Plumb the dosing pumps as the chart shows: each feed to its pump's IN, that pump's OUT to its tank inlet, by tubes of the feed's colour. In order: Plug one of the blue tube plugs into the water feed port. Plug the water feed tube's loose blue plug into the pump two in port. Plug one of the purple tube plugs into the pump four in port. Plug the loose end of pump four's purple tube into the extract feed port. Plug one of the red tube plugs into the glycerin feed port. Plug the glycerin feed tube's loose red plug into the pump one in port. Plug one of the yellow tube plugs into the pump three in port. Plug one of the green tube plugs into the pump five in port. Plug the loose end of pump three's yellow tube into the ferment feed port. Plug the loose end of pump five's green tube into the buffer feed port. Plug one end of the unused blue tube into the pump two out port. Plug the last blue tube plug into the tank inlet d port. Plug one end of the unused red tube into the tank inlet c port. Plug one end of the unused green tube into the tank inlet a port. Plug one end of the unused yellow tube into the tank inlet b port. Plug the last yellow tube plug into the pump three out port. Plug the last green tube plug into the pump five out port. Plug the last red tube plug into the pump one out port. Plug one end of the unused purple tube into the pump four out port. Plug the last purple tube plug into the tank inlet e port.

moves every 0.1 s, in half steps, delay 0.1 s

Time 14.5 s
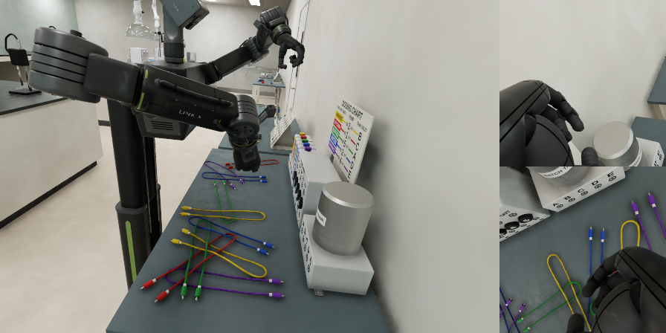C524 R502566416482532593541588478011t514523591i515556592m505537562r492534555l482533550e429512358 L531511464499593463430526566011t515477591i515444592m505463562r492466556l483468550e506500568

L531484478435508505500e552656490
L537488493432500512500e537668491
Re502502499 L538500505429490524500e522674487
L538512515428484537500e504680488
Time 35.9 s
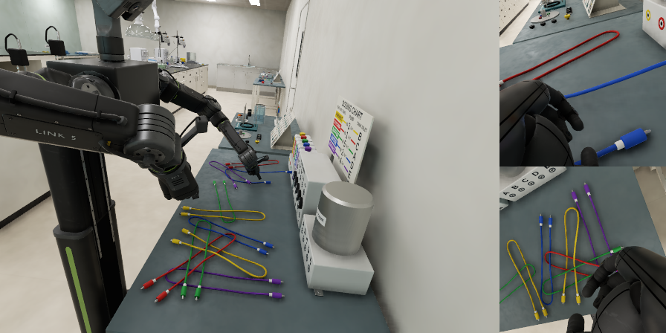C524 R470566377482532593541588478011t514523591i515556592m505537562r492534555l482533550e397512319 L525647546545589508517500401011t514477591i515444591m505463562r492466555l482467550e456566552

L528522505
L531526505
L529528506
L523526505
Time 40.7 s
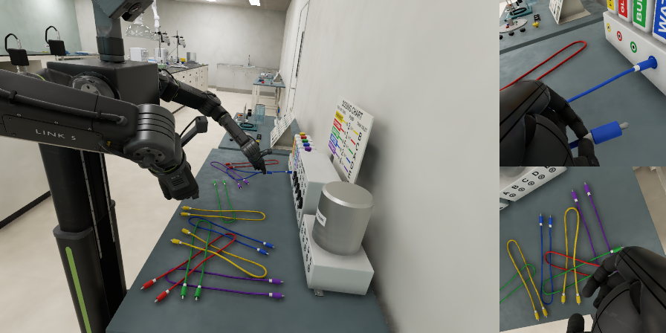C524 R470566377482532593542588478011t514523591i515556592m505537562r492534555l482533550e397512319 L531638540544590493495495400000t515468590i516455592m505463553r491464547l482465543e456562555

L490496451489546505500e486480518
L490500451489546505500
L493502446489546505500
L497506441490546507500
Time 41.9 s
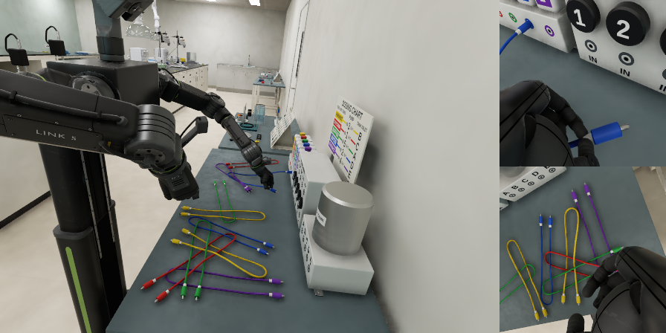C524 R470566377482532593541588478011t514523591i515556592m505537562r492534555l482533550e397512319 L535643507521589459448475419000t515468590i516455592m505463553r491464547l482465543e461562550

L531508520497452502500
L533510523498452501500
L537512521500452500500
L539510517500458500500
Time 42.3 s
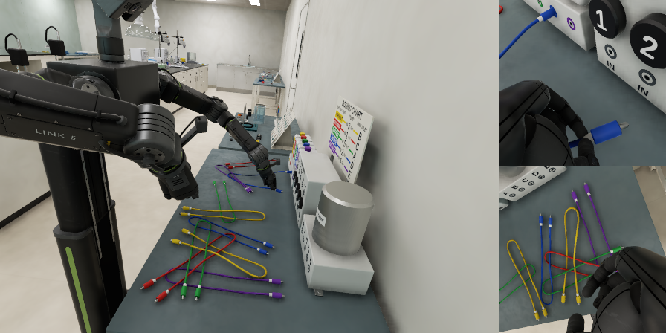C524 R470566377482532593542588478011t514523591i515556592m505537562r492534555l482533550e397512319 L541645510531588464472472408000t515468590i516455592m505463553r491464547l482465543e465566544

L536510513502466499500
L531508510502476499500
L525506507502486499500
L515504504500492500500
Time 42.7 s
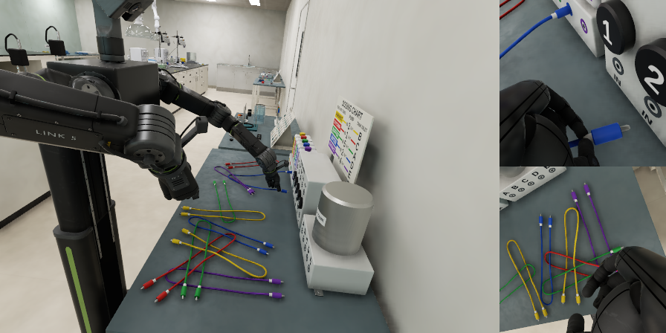C524 R470566377482532593541588478011t514523591i515556592m505537562r492534555l482533550e397512319 L547647513537588471490472404000t515468590i516455592m505463553r491464547l482465543e469569537

hold
L501500502
hold
hold
hold
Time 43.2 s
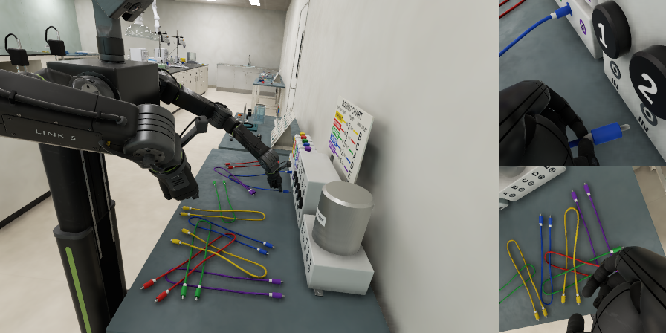C524 R470566377482532593542588478011t514523591i515556592m505537562r492534555l482533550e397512319 L549648513537588472493472404000t515468590i516455592m505463553r491464547l482465543e471569534

L508494501
L517490500
L522492499e517492478
L522494499
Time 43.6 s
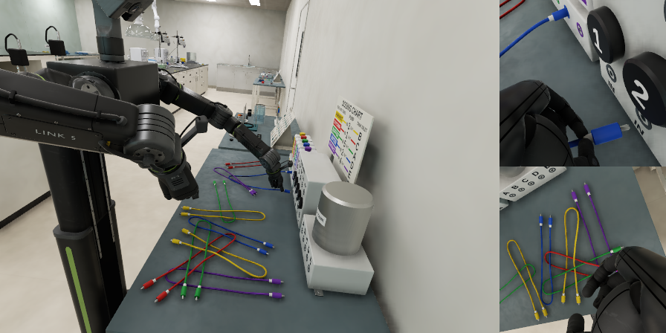C524 R470566377482532593542588478011t514523591i515556592m505537562r492534555l482533550e397512319 L551647513537588472492472404000t515468590i516455592m505463553r491464547l482465543e471569533

L519498499501498494500
L518498497500498490500
L516500491499498488500
L515500487499496488500
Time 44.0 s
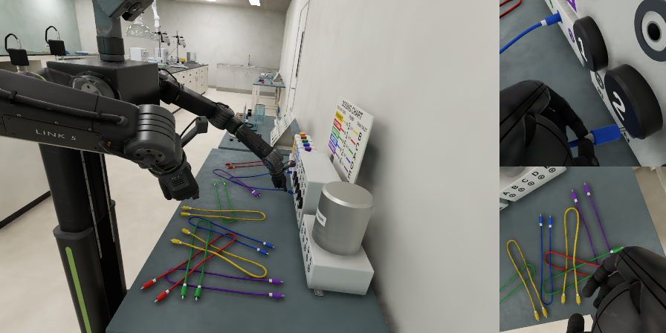C524 R470566377482532593541588478011t514523591i515556592m505537562r492534555l482533550e397512319 L555647513540587472492473404000t515468590i516455592m505463553r491464547l482465543e473569530

L512500489
hold
hold
hold
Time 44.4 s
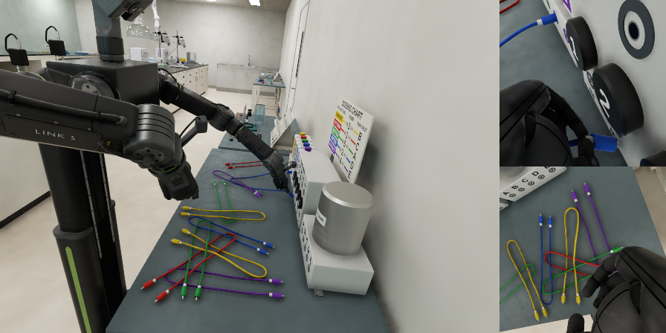C524 R470566377482532593541588478011t514523591i515556592m505537562r492534555l482533550e397512319 L557647511544585472493473404000t515468590i516455592m505463553r491464547l482465543e474570528

hold
hold
L483498504501502504500
L473498507500504510500
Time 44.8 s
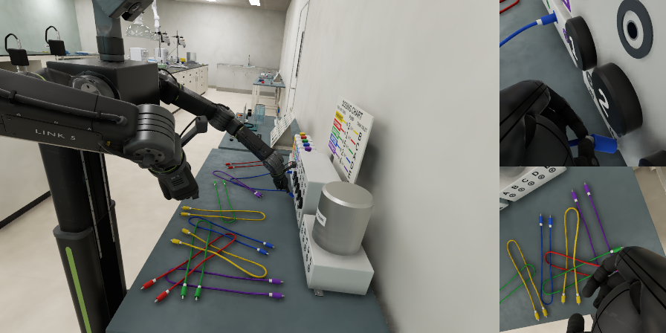C524 R470566377482532593542588478011t514523591i515556592m505537562r492534555l482533550e397512319 L557647511544585472493473404000t515468590i516455592m505463553r491464547l482465543e474570528

L472498513501504512500
L477496516500502510500
L487496512500502507500
L492498506
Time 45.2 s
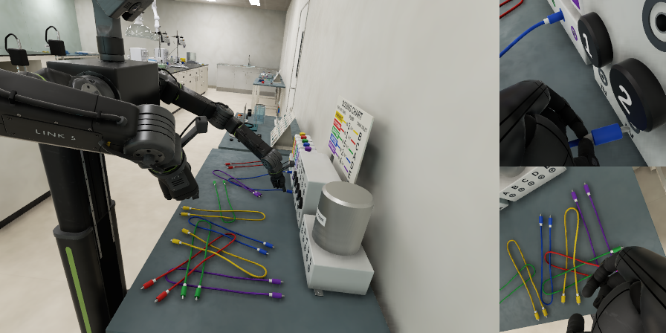C524 R470566377482532593541588478011t514523591i515556592m505537562r492534555l482533550e397512319 L553647513539588472492473404000t515468590i516455592m505463553r491464547l482465543e473569531

hold
hold
L498500501499498491500
L498502501498496484500
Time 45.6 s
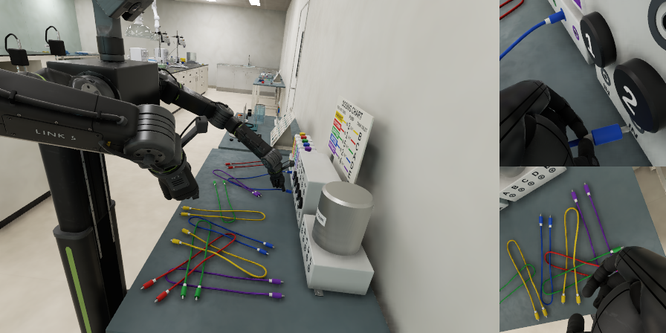C524 R470566377482532593541588478011t514523591i515556592m505537562r492534555l482533550e397512319 L552647513538588472492473404000t515468590i516455592m505463553r491464547l482465543e472569532

L498502501497494482500
L498502501498494484500
hold
hold
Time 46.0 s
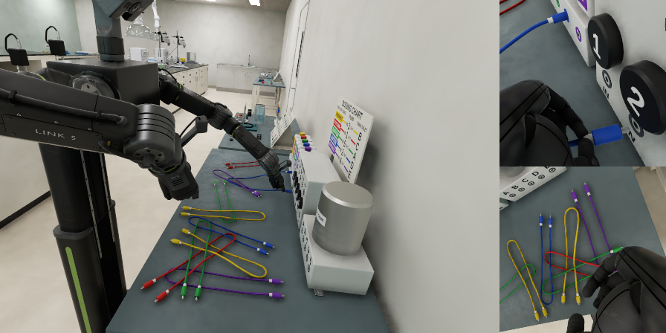C524 R470566377482532593542588478011t514523591i515556592m505537562r492534555l482533550e397512319 L552647513547584472493472404000t515468590i516455592m505463553r491464547l482465543e471570533

hold
L498498501499500498500
hold
hold
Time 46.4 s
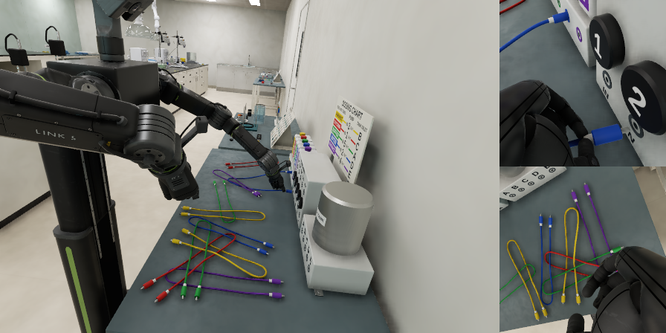C524 R470566377482532593541588478011t514523591i515556592m505537562r492534555l482533550e397512319 L553647513548583472493472404000t515468590i516455592m505463553r491464547l482465543e470570533

L498500501
L500500500
L503500500
L506498501
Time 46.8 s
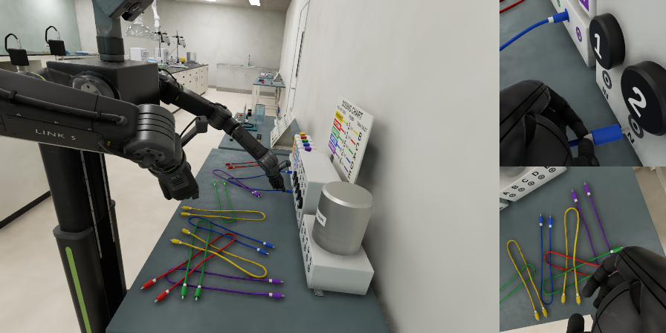C524 R470566377482532593542588478011t514523591i515556592m505537562r492534555l482533550e397512319 L553647513548583472493472404000t515468590i516455592m505463553r491464547l482465543e470570533

L510498500
L510498497
L513496491
L515496487
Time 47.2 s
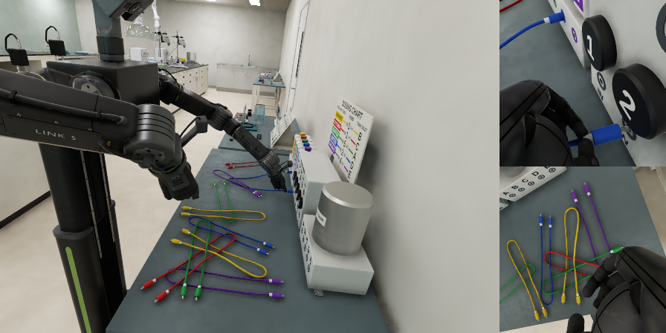C524 R470566377482532593542588478011t514523591i515556592m505537562r492534555l482533550e397512319 L555647513548583472493472404000t515468590i516455592m505463553r491464547l482465543e471570532

L511496487
L509496491
hold
hold
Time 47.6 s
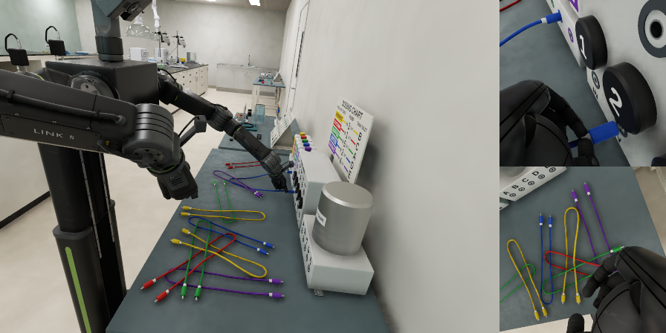C524 R469565377482532593542588478011t514523591i515556592m505537562r492534555l482533550e397512319 L556647511548583472493472404000t515468590i516455591m505463553r491464547l482465543e472571530

hold
L509500499
L513500498
L519502496
L522500497
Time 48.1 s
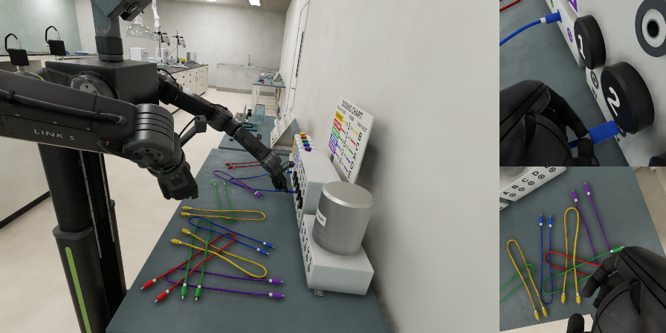C524 R469565377482532593542588478011t514523591i515556592m505537562r492534555l482533550e397513319 L556647511548583472493472404000t515468590i516455591m505463553r491464547l482465543e473571529

L524500495
L521500495
hold
hold
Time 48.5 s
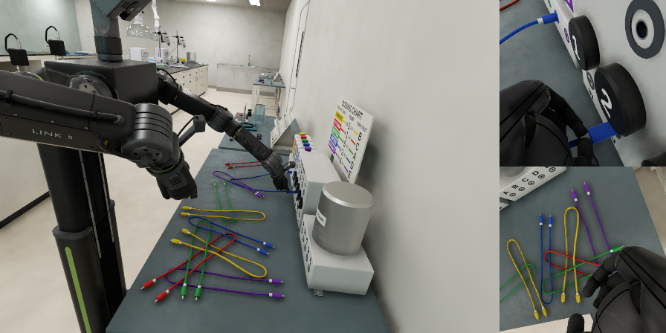C524 R469565377482532593542588478011t514523591i515556592m505537562r492534555l482533550e397512319 L557647511548583473493472404000t515468590i516454591m505463553r491464547l482465543e473571527

hold
hold
L512498499
L503498500
L498498501
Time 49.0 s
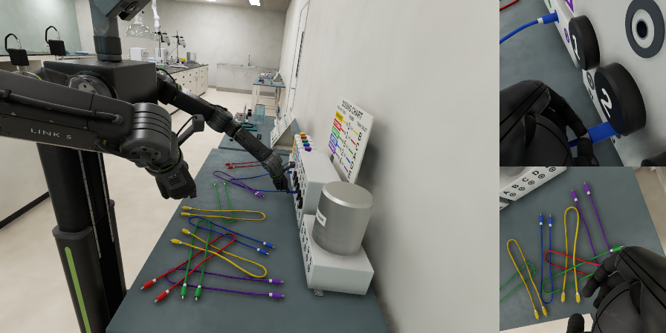C524 R468565377482532593542588478011t514523591i515556592m505537562r492534555l482533550e397512319 L557647511548583472493472404000t515468589i516454591m505463553r491464547l482465543e473571527

L496498501e501492509
Lt501493496i502507496m500500502r500500501l500500501
L497498500t500502499i500497499m500500504r500503503l501501502
Lt499508501i498491501m500501508r500502507l501502506
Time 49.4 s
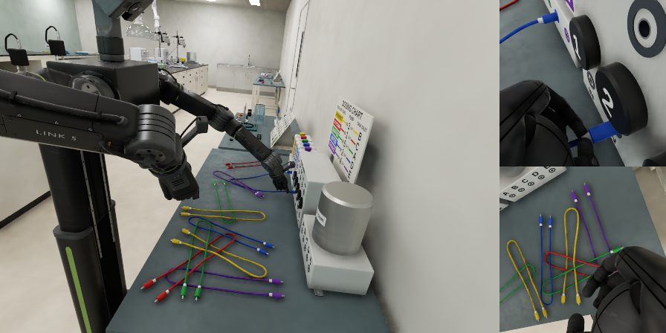C524 R470566377482532593541588478011t514523591i515556592m505537562r492534555l482533550e397512319 L557647511548583472493472404000t515468590i516454591m505463553r491464547l482465543e473570529

Lt499509501i498490501m500501507l500501504
Li498492501m500500505r500500504l500501502
Li499497500r500500502l500500501
Lm500500501l500500501
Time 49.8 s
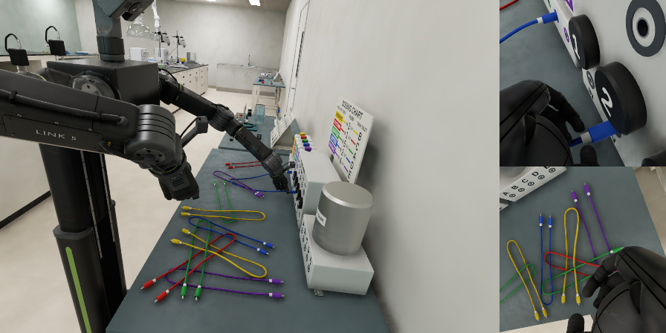C524 R470566377482532593541588478011t514523591i515556592m505537562r492534555l482533550e397512319 L557647511548583472493472404009t514476590i515445592m505464561r491466554l482466548e473570529

Lr500500501
Ll500500501
L494498502
L476488505
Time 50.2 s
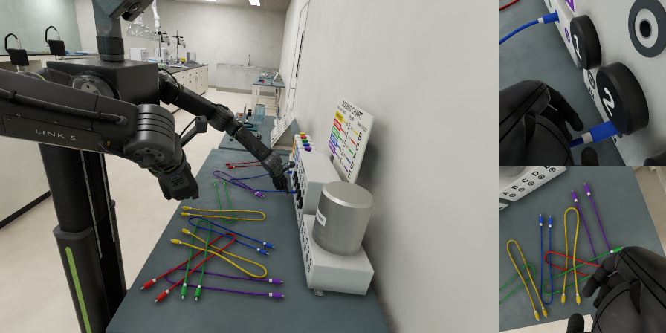C524 R470566377482532593542588478011t514523591i515556592m505537562r492534555l482533550e397512319 L557647511548583472493472404011t514477591i514444592m505464562r492466555l482467549e473570529

L453478509500502500500l501500501
L426464521503508500500
L407458535506516501500
L396458547508524501500e433454606
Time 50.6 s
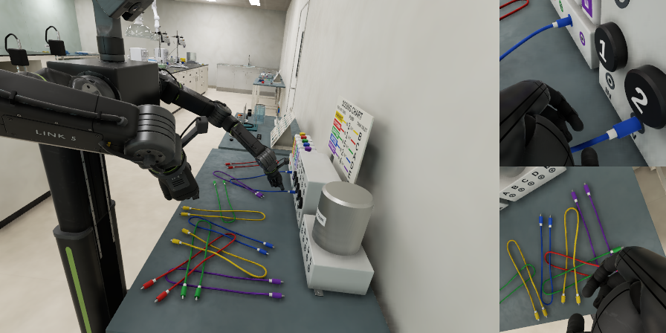C524 R470566377482532593541588478011t514523591i515556592m505537562r492534555l482533550e397512319 L549643513547583472490473404011t514477591i514444592m505464562r492466555l482467550e469568537

L394462558510532500500
L396468567512538499500
L400474574513540498500
L404480576513542498500
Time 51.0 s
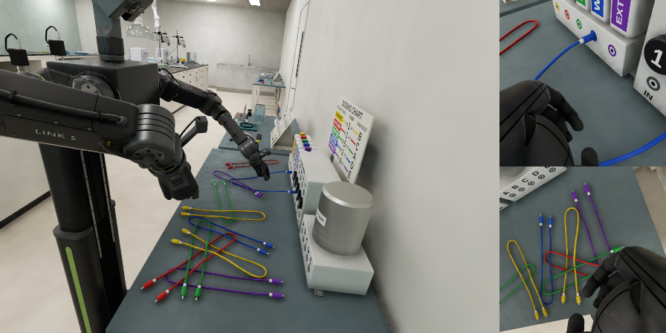C524 R470566377482532593542588478011t514523591i515556592m505537562r492534555l482533550e397512319 L531637523542585469472480406011t514477591i514444592m505464562r492466555l482467550e457561554

L408486578513542498500
L411490578513542498500
L412494580514542495500
L412498580514542495500
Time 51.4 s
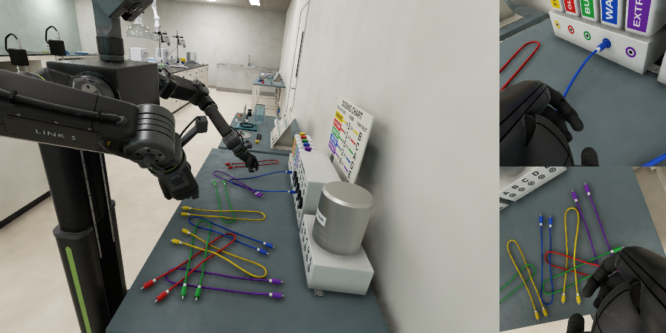C524 R470566377482532593542588478011t514523591i515556592m505537562r492534555l482533550e397512319 L515635536536587467450488414011t514477591i514444592m505464562r492466555l482467550e440552567

L410504581513542494500
L410516581513542494500
L414530576510540493500
L432548556508530494500
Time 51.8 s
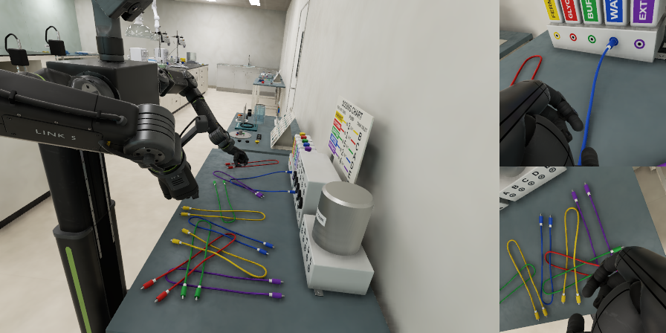C524 R470566377482532593542588478011t514523591i515556592m505537562r492534555l482533550e397513319 L500636550531588465430497429011t514477591i514444592m505464562r492466555l482467550e426544572

L454558532506520498500
L478554511
L493540497500506500500
L499522496500502500500
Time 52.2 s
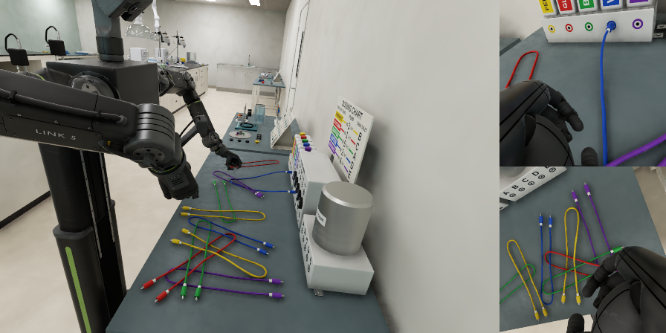C524 R470566377482532593541588478011t514523591i515556592m505537562r492534555l482533550e397513319 L493645555528589464422500437011t514477591i514444592m505464562r492466555l482467550e424545573

L499510496
hold
hold
hold
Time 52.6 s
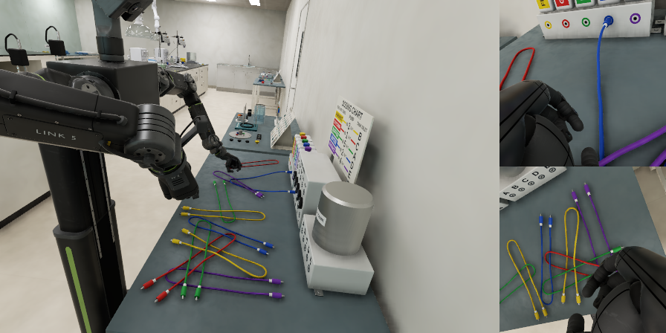C524 R470566377482532593542588478011t514523591i515556592m505537562r492534555l482533550e397513319 L493647555528589464422500438011t514477591i514444592m505464562r492466555l482467550e425547572

hold
hold
L501498484t500503500i500497500
L504498468
L507500451i500498500
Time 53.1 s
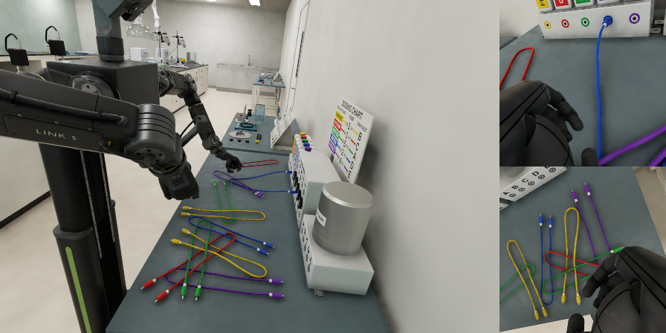C524 R470566377482532593541588478011t514523591i515556592m505537562r492534555l482533550e397513319 L494647554528589464422500438013t514479590i514442592m505464562r492466555l482467550e425547572

L508500443
L510504439e526516491
L511508436
L509512444
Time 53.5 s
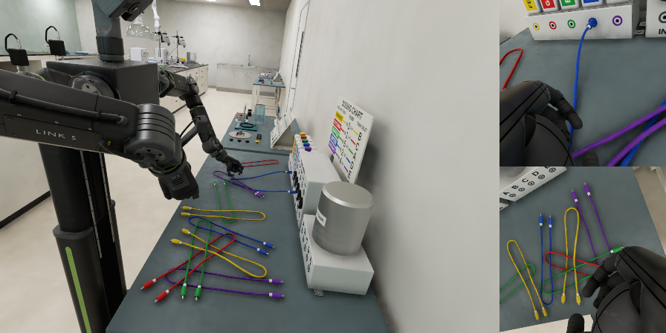C524 R470566377482532593541588478011t514523591i515556592m505537562r492534555l482533550e397513319 L495648544528589464422500438015t514480591i514441592m505464562r492466555l482467550e428549571

L507514451
L502518469
L501520484t500497500i500502500
L499518496t500497499i500503499
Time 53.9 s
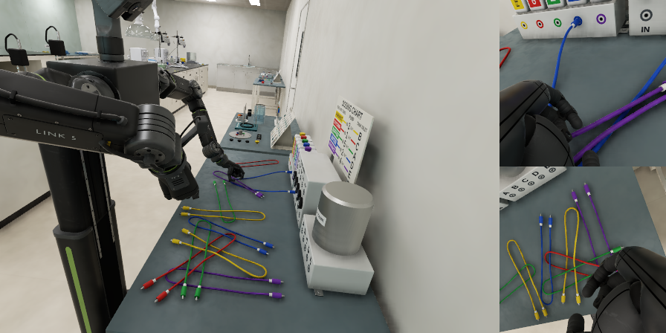C524 R470566377482532593541588478011t514523591i515556592m505537562r492534555l482533550e397512319 L497651536528589464422500438015t514480591i514441592m505464562r492466555l482467550e432553569

L498514501t500498500i500502500
Lt500498499i501503499
Lt500493498i501507497m500500498r500500498l500500498
Lt499500500i500501500m499500500r500500501l500501500
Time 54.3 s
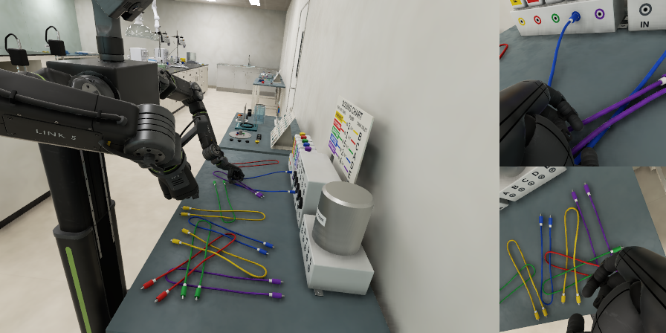C524 R470566377482532593542588478011t514523591i515556592m505537562r492534555l482533550e397512319 L497653536528589464422500438010t514477590i515445591m505464562r492466555l482467550e433555568

Lt500500501i500501501m500500501r500500501
Lt500499501i500502502r500500501
Li500504501
Lt500496500i500505500
Lt500496500i500505500
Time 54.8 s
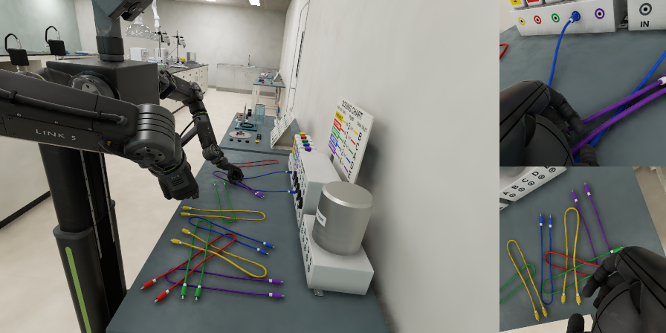C524 R470566377482532593541588478011t514523591i515556592m505537562r492534555l482533550e397512319 L497653536528589464422500438005t514474590i515449592m505464563r492466556l482468550e433555568

Li500505500
Li500505500
L499500498t500497500i501505499
Lt500497500
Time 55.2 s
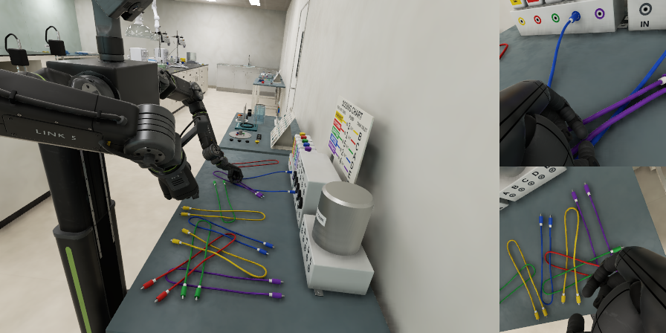C524 R470566377482532593541588478011t514523591i515556592m505537562r492534555l482533550e397512319 L497653536528589464422500438000t514470590i516454592m505464563r492466556l482468550e433555568

Lt500496500
Lt500496500i500501500
Lt500496500
Lt500499499
Lt501498498i501504498m500500498r500500498l500499499
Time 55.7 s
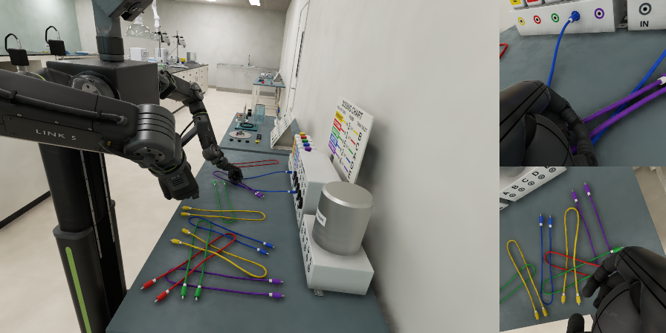C524 R470566377482532593541588478011t514523591i515556592m505537562r492534555l482533550e397512319 L497653536528589464422500438000t514466591i516457592m505464563r492466556l482468550e434555568

Lt501498498m500500497l500499498
Lr500500497
L498498501m500500497l500500498
L498492501r500500498l500500498
L498482501m500500498r500499498
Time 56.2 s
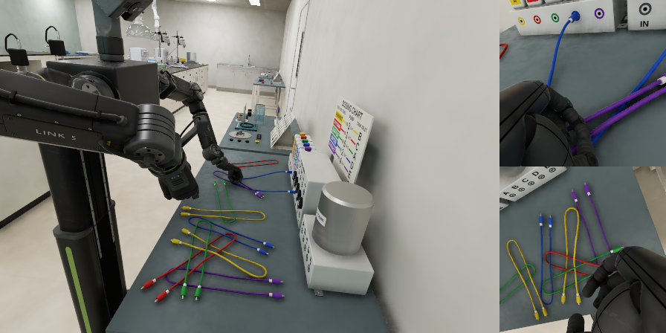C524 R470566377482532593541588478011t514523591i515556592m505537562r492534555l482533550e397512319 L497653536528589464422500438000t514467590i517458591m505464559r492466553l482467547e434555568

L497470500
L497460500
L497450500i500502499
L499448498
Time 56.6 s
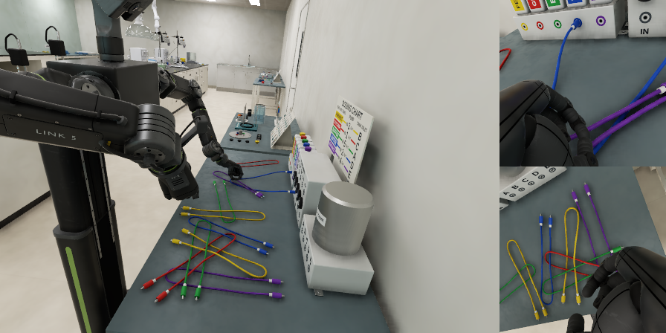C524 R470566377482532593541588478011t514523591i515556592m505537562r492534555l482533550e397512319 L497648536528589464422500438000t514467590i517458591m505464558r492465551l482467546e432553569

L500460500t500498499
hold
hold
hold
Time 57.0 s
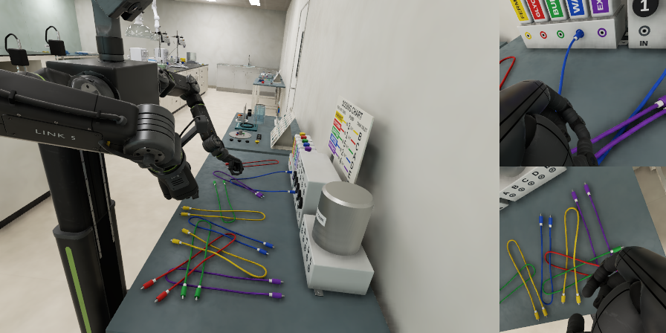C524 R470566377482532593542588478011t514523591i515556592m505537562r492534555l482533550e397512319 L497642536528589464422500438000t514467590i517458592m505464558r492465551l482467546e429548571

Li500501499
hold
L493496505t500500499i500500499
L487490512t500504500i499494500m500500502r500500502l501500501
L481492521t500509500i498488500m500499503l500500502
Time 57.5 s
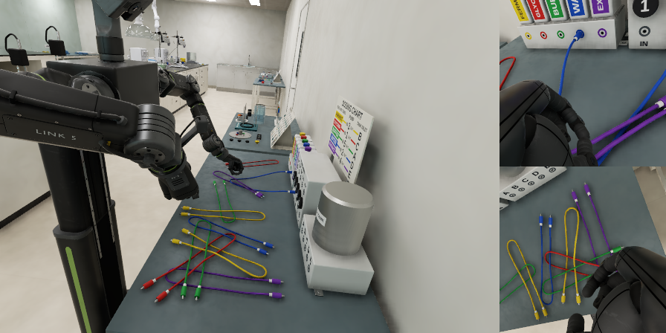C524 R470566377482532593541588478011t514523591i515556592m505537562r492534555l482533550e397512319 L497642537528589464422500438000t514467590i516457591m505464558r492465551l482467546e429548571

L475502530t500510501i498487501m500500505l500500503
L475510530m500500503r500500502
L479512525t500504500
L486508515t500501500i500499500r500500502l500500501
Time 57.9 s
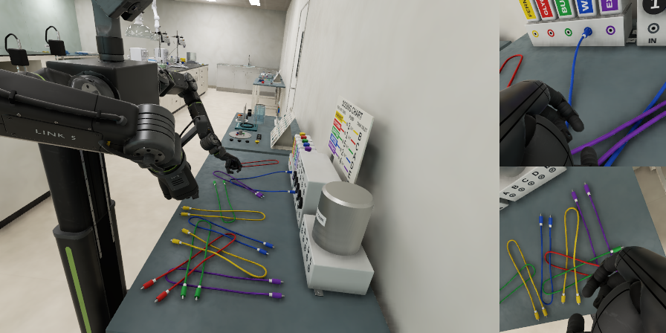C524 R470566377482532593542588478011t514523591i515556592m505537562r492534555l482533550e397512319 L493642541528589464422500438011t514477591i514444592m505464562r492466554l482467549e426546572

Li500501500
Lr500501501
hold
hold
L508512501
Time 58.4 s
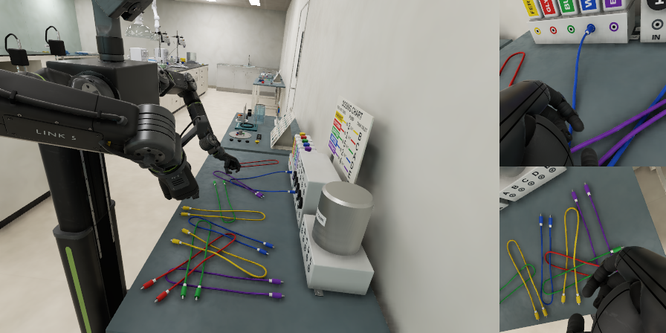C524 R470566377482532593541588478011t514523591i515556592m505537562r492534555l482533550e397512319 L492643542528589464422500438011t514477591i514444592m505464562r492466555l482467550e425546572

L518526502
L530542504
L533548506
L533548506
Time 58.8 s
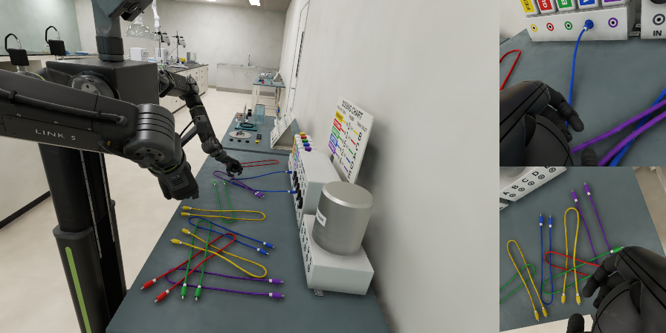C524 R470566377482532593542588478011t514523591i515556592m505537562r492534555l482533550e397512319 L496648543528589464422500438011t514477591i514444592m505464562r492466555l482467550e428549571

L528542505e536534482
L518534502
L508528501502500499500
L502522499
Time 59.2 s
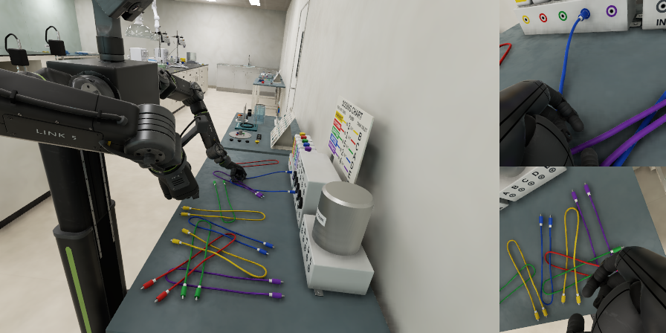C524 R470566377482532593541588478011t514523591i515556592m505537562r492534555l482533550e397512319 L500655544528589464422500438011t514477591i514444592m505464562r492466555l482467550e434555568

L498514501
Lt500499500
hold
L499508498t500495500i501506500e494510499
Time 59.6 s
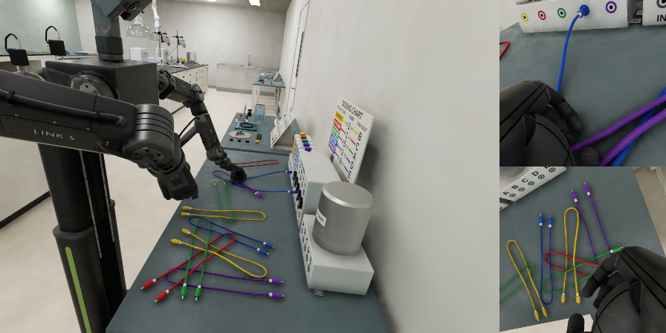C524 R469566377482532593542588478011t514523591i515556592m505537562r492534555l482533550e397512319 L501657544528589464421500438011t515477590i514444592m505464562r492467555l482467550e435557567

Le494510499
Li501506500
Lt499500500i501506500
Lt499501500i500506500
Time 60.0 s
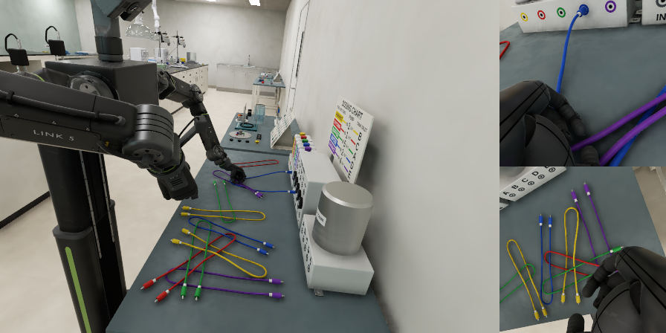C524 R469566377482532593542588478011t514523591i515556592m505537562r492534555l482533550e397513319 L500657544528589465421500438006t515476591i515451592m505464562r492466555l482467550e434557567

Li500506500
Li500505499
Li501505498
Lt499499500i500501499
